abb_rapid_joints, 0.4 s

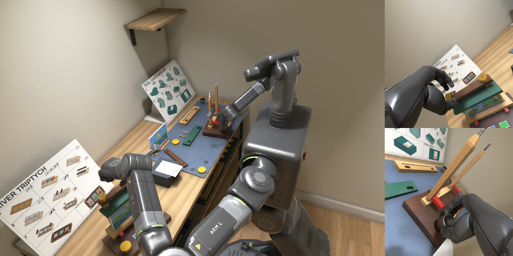R joints 91 79 -125 126 26 -88 128, 347 -452 926, 10 -14 -98, 45 -88 17, 29, tips 14 25 124, 24 68 125, 6 70 125, -10 43 56, -22 41 51. L joints 109 78 -94 124 69 -58 41, 457 290 1176, 26 -5 -97, -94 20 -26, 24, tips 15 -27 124, 24 -66 125, 6 -66 125, -10 -41 66, -22 -40 59. Torso joints 373. Base. Camera -94 747 1860, 38 -71 -59, -90 -42 -7
T_ROB_R: MoveAbsJ [90.8,78.6,-124.8,126.4,26.4,-87.5,127.7], vmax, fine, tool0;
T_ROB_R: g_MoveTo 28.9;
T_ROB_R: Set_thumb [14.4,25.2,124.2];
T_ROB_R: Set_index [23.7,68.1,124.7];
T_ROB_R: Set_middle [6.0,70.1,125.4];
T_ROB_R: Set_ring [-9.9,42.9,55.8];
T_ROB_R: Set_little [-21.7,41.3,50.8];
T_ROB_L: MoveAbsJ [108.8,78.2,-93.5,124.1,69.2,-57.9,41.3], vmax, fine, tool0;
T_ROB_L: g_MoveTo 24.3;
T_ROB_L: Set_thumb [14.7,-27.1,123.9];
T_ROB_L: Set_index [24.1,-66.3,125.1];
T_ROB_L: Set_middle [6.2,-66.5,125.3];
T_ROB_L: Set_ring [-9.7,-40.6,66.4];
T_ROB_L: Set_little [-21.5,-39.6,59.2];
Set_torso [373.2];
Set_base [0.0,0.0,0.0];

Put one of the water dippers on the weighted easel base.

T_ROB_R: MoveAbsJ [89.4,76.2,-124.9,124.6,27.6,-88.2,128.7], vmax, fine, tool0;
T_ROB_R: g_MoveTo 13.5;
T_ROB_R: Set_thumb [14.5,35.7,122.1];
T_ROB_R: Set_index [22.5,65.0,124.6];
T_ROB_R: Set_middle [5.9,63.1,123.2];
T_ROB_R: Set_ring [-10.0,43.1,55.7];
T_ROB_R: Set_little [-21.3,41.4,50.8];
T_ROB_L: g_MoveTo 24.0;
T_ROB_L: Set_thumb [14.7,-27.2,123.9];
T_ROB_L: Set_index [24.0,-65.7,125.0];
T_ROB_L: Set_middle [6.2,-65.9,125.2];
T_ROB_L: Set_ring [-9.7,-40.6,66.5];
T_ROB_L: Set_little [-21.4,-39.6,59.2];
Set_base [0.0,-0.3,0.0];
